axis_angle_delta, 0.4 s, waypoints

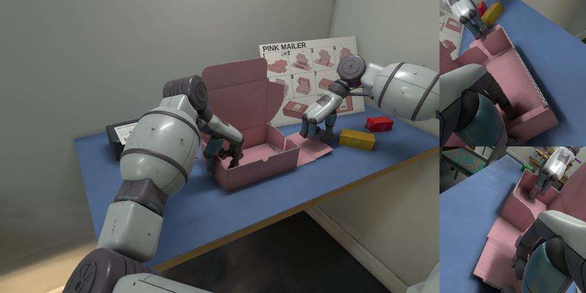R 827 -163 17, -1 5 -100, -12 99 5, 0, tips 24 20 136, 29 39 104, 8 42 103. L 777 169 28, -2 12 -99, -19 97 13, 26, tips 21 -25 153, 22 -89 155, 9 -55 93. Base. Camera 127 387 541, 80 -26 -54, -31 -95 0

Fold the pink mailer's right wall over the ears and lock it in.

right position: -0.1 1.6 2.1; rotation: 0.53 0.63 0.58 0.4; gripper: 0.0; thumb: 0.0 0.5 -0.3; index: 0.0 0.0 0.0; middle: 0.0 0.0 0.0
left position: 0.1 0.1 -1.4; rotation: 0.97 0.20 0.13 1.8; gripper: 2.8; thumb: 0.0 -0.5 0.0; index: -0.3 -1.4 0.1; middle: 0.0 0.0 0.0
base: 0.0 0.0 0.0
